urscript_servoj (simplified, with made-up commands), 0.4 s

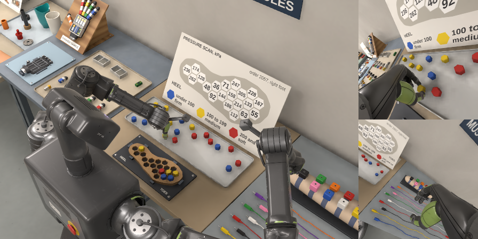R joints 108 73 -78 111 -91 94 -139, 423 -332 359, -18 3 -98, 98 -2 -18, 38, tips 15 21 124, 24 73 125, 6 73 125, -10 40 66, -21 39 59. L joints 82 37 -114 95 45 -79 121, 523 245 27, 0 0 -100, -68 -73 0, 8, tips 15 -30 125, 15 -62 126, 6 -44 74, -10 -40 66, -21 -39 60. Torso joints 468. Base. Camera -285 -708 1373, 48 51 -71, 70 -71 -4
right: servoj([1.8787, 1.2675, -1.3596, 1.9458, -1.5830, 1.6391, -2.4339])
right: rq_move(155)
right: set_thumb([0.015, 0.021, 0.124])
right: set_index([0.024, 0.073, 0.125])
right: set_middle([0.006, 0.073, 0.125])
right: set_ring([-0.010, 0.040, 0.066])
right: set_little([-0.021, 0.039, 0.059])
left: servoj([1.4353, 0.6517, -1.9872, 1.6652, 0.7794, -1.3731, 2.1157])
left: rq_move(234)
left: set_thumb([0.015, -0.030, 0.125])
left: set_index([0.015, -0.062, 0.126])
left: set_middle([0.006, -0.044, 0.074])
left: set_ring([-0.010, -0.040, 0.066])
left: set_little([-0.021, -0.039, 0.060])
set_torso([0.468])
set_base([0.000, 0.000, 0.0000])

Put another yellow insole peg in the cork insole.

right: set_index([0.023, 0.074, 0.125])
right: set_ring([-0.010, 0.040, 0.065])
left: servoj([1.4465, 0.6578, -1.9805, 1.6790, 0.7879, -1.3856, 2.1091])
left: rq_move(255)
left: set_thumb([0.016, -0.037, 0.123])
left: set_index([0.016, -0.055, 0.124])
left: set_middle([0.006, -0.044, 0.070])
left: set_ring([-0.010, -0.040, 0.061])
left: set_little([-0.021, -0.039, 0.056])
set_base([0.000, 0.000, -0.0002])
